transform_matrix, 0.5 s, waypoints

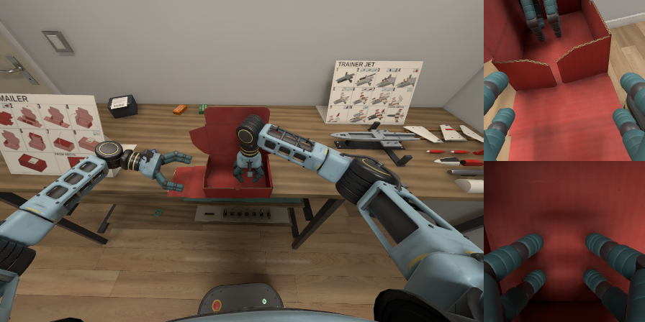R 503 -53 838, 0 0 -100, 6 100 0, 35, tips 18 -25 131, 19 25 131, -19 25 131, -19 -25 131. L 492 178 888, -5 -90 -43, -96 15 -22, 94, tips 19 55 131, 19 -55 131, -19 -55 131, -19 55 132. Base. Head -4 48. Camera 130 -3 1342, 67 -5 -74, -7 -100 0
right matrix: -0.998 0.063 0.004 0.503 0.063 0.998 0.004 -0.053 -0.004 0.005 -1.000 0.838; gripper: 0.035; thumb: 0.018 -0.025 0.131; index: 0.019 0.025 0.131; middle: -0.019 0.025 0.131; ring: -0.019 -0.025 0.131
left matrix: -0.262 -0.964 -0.048 0.492 -0.402 0.154 -0.902 0.178 0.877 -0.217 -0.428 0.888; gripper: 0.094; thumb: 0.019 0.055 0.131; index: 0.019 -0.055 0.131; middle: -0.019 -0.055 0.131; ring: -0.019 0.055 0.132
base: 0.000 0.000 0.000
head: -0.067 0.839

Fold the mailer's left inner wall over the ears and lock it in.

right matrix: -0.998 0.065 0.011 0.503 0.065 0.998 0.019 -0.054 -0.010 0.019 -1.000 0.829; gripper: 0.039; thumb: 0.019 -0.030 0.132; index: 0.019 0.026 0.131; middle: -0.019 0.026 0.131; ring: -0.019 -0.026 0.131
left matrix: -0.707 -0.699 -0.110 0.467 -0.331 0.464 -0.822 0.206 0.625 -0.544 -0.560 0.882; gripper: 0.061; thumb: 0.019 0.037 0.131; index: 0.019 -0.039 0.131; middle: -0.019 -0.040 0.131; ring: -0.019 0.040 0.131
